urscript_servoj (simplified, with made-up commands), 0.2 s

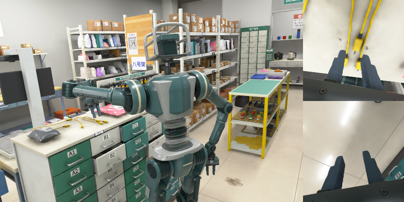R joints 2 57 -85 80 -164 25 -81, 93 -379 583, -1 -1 -100, 44 90 -1, 34. L joints 111 58 -113 95 115 -96 -129, 415 311 1094, -30 -9 -95, 29 -96 0, 29. Torso joints 486. Base. Camera -988 679 1515, 85 -47 -24, -50 -86 -6
right: servoj([0.0395, 0.9867, -1.4881, 1.3921, -2.8596, 0.4311, -1.4153])
right: rq_move(177)
left: servoj([1.9429, 1.0129, -1.9761, 1.6633, 2.0039, -1.6725, -2.2479])
left: rq_move(188)
set_torso([0.486])
set_base([0.000, 0.000, 0.0000])

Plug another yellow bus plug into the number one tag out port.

right: servoj([0.0405, 0.9855, -1.4890, 1.3901, -2.8579, 0.4304, -1.4165])
left: servoj([1.9979, 1.0416, -2.0021, 1.7101, 2.0590, -1.7347, -2.2675])
left: rq_move(181)
